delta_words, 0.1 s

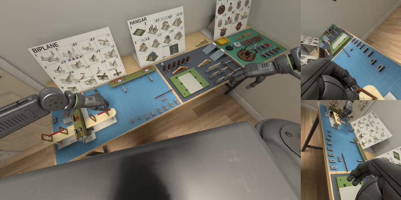R 384 378 276, 0 100 0, -95 0 30, 50, tips 13 8 104, 20 70 105, 5 70 105, -8 34 55, -18 33 50. L -228 493 213, 5 100 3, -91 6 -41, 0, tips 12 -35 104, 20 -45 105, 5 -45 105, -9 -36 47, -19 -35 43. Base. Head -12 62. Camera 1423, 0 88 47, 100 0 0

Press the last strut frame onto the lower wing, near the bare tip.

R away 1 tipaway 0 open 1t500500500i500500500m500500500r500500499l500500500 L left 1 up 2 tipaway 0t506464476i495520489m499520487r501500500l500500500 B500500500
